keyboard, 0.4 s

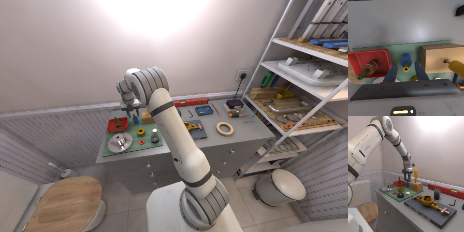R -279 577 587, 0 100 0, 98 0 22, 47. Base. Camera 664, 0 70 71, 100 0 0

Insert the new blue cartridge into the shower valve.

> f24
